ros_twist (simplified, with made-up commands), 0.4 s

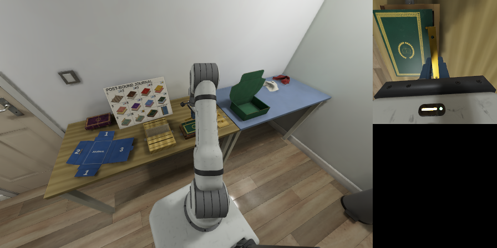R 606 -254 93, 0 0 -100, 100 0 0, 14. Base. Camera -5 114 758, 61 -31 -72, -45 -89 0

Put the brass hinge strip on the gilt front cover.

twist: {linear: {x: 0.006, y: 0.031, z: -0.011}, angular: {x: -0.01, y: 0.00, z: -0.15}}
gripper: {position: 0.011}
cmd_vel: {linear: {x: 0.000, y: 0.000}, angular: {z: 0.000}}
